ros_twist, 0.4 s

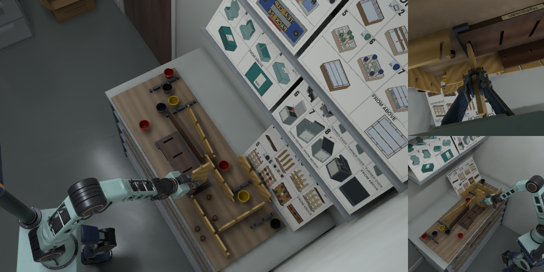R 598 230 128, 64 30 -71, -42 91 0, 7. Base. Camera 446 -302 1744, 12 41 -90, 99 -13 7

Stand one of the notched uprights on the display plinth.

twist: {linear: {x: -0.001, y: 0.002, z: -0.020}, angular: {x: 0.00, y: 0.00, z: 0.00}}
gripper: {position: 0.000}
cmd_vel: {linear: {x: 0.000, y: 0.000}, angular: {z: 0.000}}
